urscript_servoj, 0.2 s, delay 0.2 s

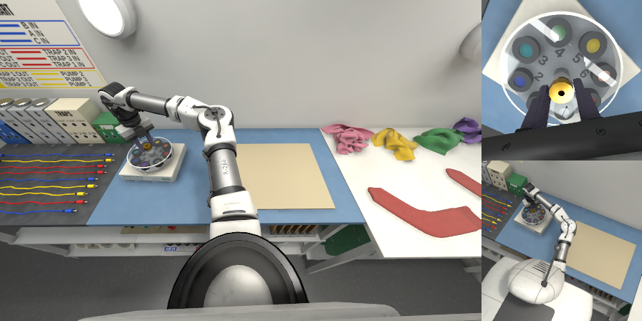R joints -2 96 -90 69 -85 92 -157, 746 377 118, 0 -1 -100, 75 -66 0, 33. Torso joints 633. Base. Head -2 50. Camera 247 -3 600, 64 -2 -76, -3 -100 0
servoj([-0.0399, 1.6687, -1.5781, 1.2009, -1.4785, 1.6052, -2.7485])
rq_move(178)
set_torso([0.633])
set_base([0.000, 0.000, 0.0000])
set_head([-0.0331, 0.8705])

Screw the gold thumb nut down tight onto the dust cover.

servoj([-0.0400, 1.6693, -1.5791, 1.2008, -1.4769, 1.6043, -2.6962])
rq_move(219)
set_head([-0.0319, 0.8693])
